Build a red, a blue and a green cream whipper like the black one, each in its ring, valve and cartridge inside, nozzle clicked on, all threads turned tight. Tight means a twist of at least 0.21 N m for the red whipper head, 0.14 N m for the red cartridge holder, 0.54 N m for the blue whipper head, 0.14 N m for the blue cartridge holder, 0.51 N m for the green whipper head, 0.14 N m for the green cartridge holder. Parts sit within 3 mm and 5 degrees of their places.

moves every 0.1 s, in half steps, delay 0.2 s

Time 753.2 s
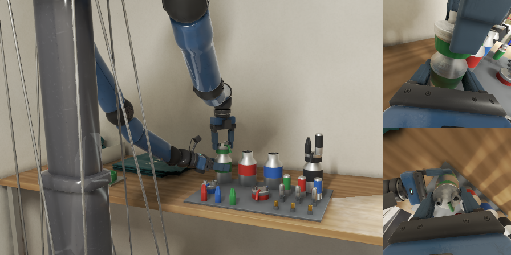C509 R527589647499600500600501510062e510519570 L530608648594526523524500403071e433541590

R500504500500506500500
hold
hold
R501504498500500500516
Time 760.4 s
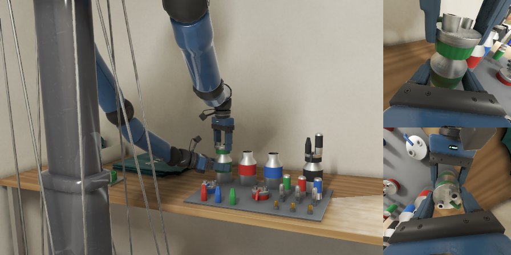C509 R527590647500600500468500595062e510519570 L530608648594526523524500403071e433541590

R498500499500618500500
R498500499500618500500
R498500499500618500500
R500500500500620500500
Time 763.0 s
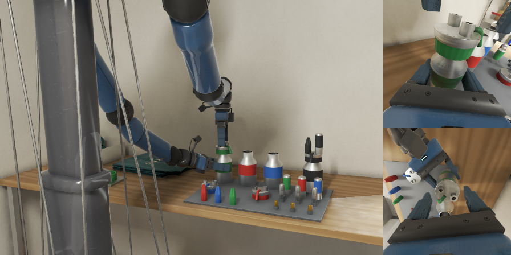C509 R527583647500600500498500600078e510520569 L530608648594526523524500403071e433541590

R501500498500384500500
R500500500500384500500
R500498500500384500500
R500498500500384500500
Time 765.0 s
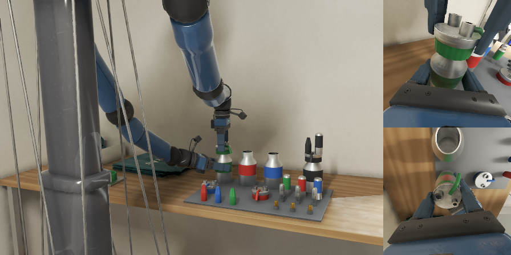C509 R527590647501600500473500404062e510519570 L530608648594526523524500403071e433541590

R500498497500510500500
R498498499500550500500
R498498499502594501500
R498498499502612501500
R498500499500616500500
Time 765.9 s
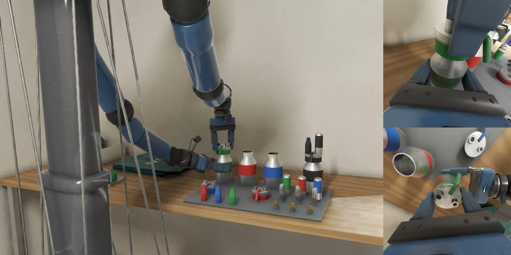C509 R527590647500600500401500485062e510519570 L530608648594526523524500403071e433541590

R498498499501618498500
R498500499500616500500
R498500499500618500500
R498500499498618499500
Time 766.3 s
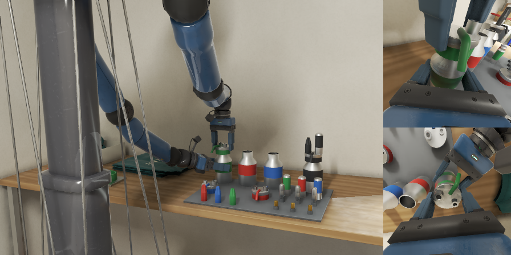C509 R527590647500600500426500567062e510519570 L530608648594525523524500403071e433541590

R498500499498616499500
R500498497500618500500
R500498497500618500500
R498500499498618499500
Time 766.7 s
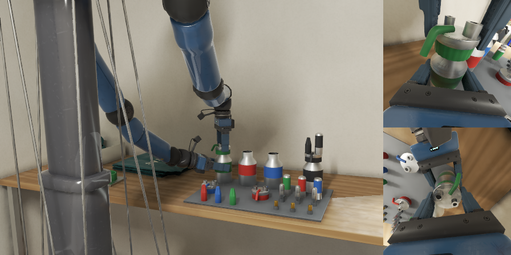C509 R527590647500600500505500600062e510520570 L530608648594526523524499403071e433541590

R498500499498618499500
R498498499500616500500
R498498499500616500500
R498498499499610502500
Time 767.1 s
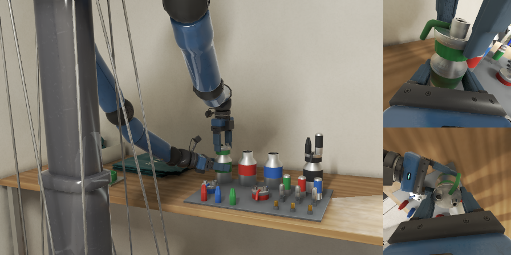C509 R527590647500600500587500550062e510520570 L530608648594526523524500403071e433541590

R498498499499568502500
R498498499500524500500
hold
hold
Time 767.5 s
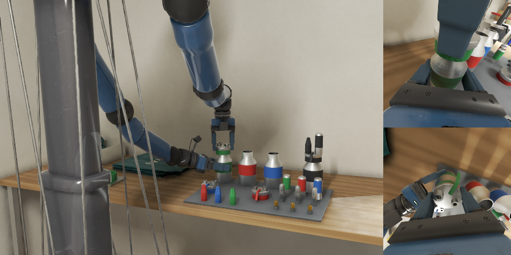C509 R527590647500600500600500500062e510520570 L530608648594526523524500403071e433541590

R498498499499500502516
hold
hold
R500498500500500500500
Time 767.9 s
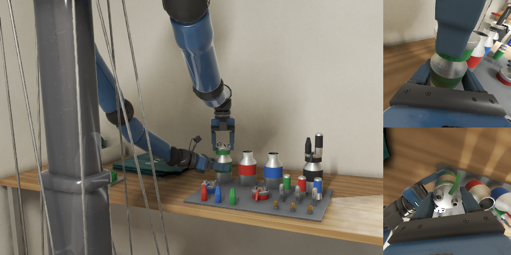C509 R527591647500600500600500499063e510519570 L530608648594526523524500403071e433541590

R501496498
R501486498500492500500
R500474500500484500500
R500470500500482500500
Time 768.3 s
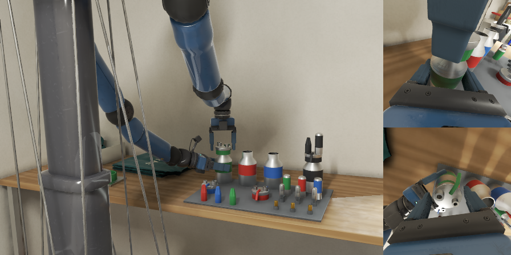C509 R527590647500600500600500500078e510520570 L530608648594526523524500403071e433541590

R498472499500474500500
R501482498500442500500
R500494500500410500500
R500500500500394500500
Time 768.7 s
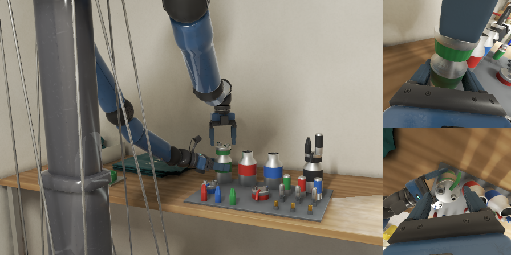C509 R527584647500600500598500520078e510520569 L530608648594526523524500403071e433541590

R500500500500390500500
R500498500500390500500
R500498500500390500500
R500500500500390500500
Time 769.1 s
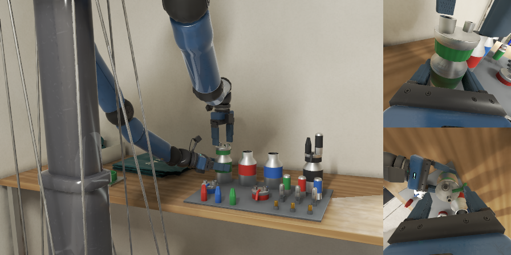C509 R527584647500600500554500584078e510520569 L530608648594526523524500403071e433541590

R501500498500390500500
R500500497500392500500
R498500499500392500500
R500498500500390500500
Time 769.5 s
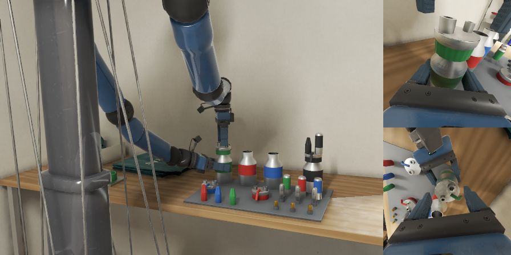C509 R527584647500600500474500597078e509520569 L530608648594526523524500403071e433541590

R500498500500390500500
R500500500500390500500
R500500500500390500500
R500498500500390500500
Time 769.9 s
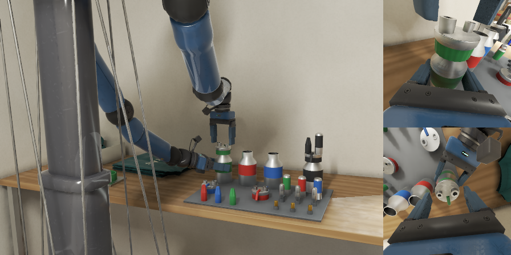C509 R527584647500600500411500546078e509520569 L530608648594526523524500403071e433541590

R500498500500390500500
R500500500500390500500
R501500498500390500500
R500498497500392500500
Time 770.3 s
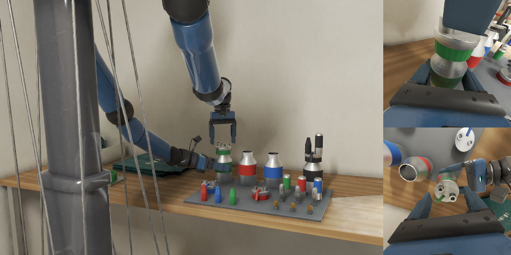C509 R527584647500600500406500465078e510520569 L530608648594526523524500403071e433541590

R498500499500392500500
R500500500500390500500
R500500500500396500500
R500512500500430500500
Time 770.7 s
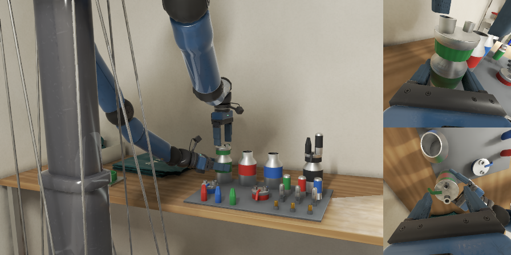C509 R527584647500600500463500407078e510520569 L530608648594526523524500403071e433541590

R500526500500464500500
R498530499500480500500
R498526499501484498500
R500516500501490498500
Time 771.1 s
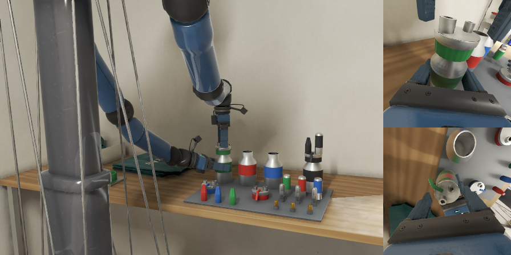C509 R527587647500600500508500400078e510519570 L530608648594526523524500403071e433541590

hold
hold
hold
R500500497500500500474
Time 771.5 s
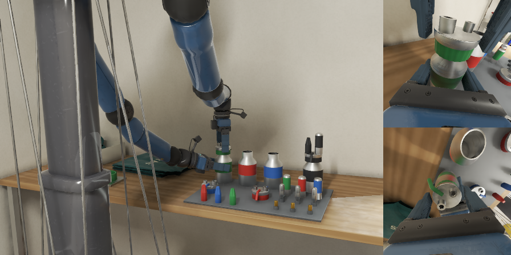C509 R527590647500600500514500401078e510519570 L530608648594526523524500403071e433541590

hold
hold
R500498500
hold
hold
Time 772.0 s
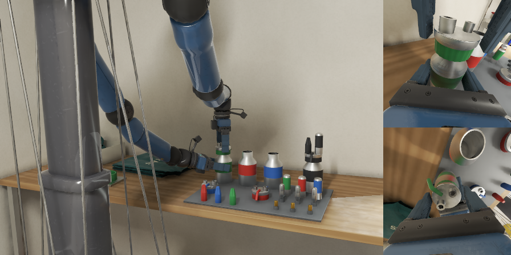C509 R527590647500600500514500401071e509520570 L530608648594526523524500403071e433541590

hold
hold
R500498500500526503500
R500500500500570503500
R498500499500598500500
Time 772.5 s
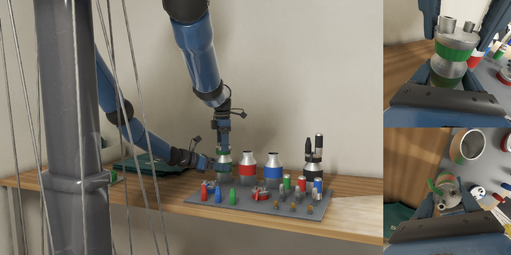C509 R527590647500600500507500400062e510519570 L530608648594526523524500403071e433541590

R498500499500606500500
R501500498502610501500
R501500498502610501500
R500500500500610500500 L500500500500498500500
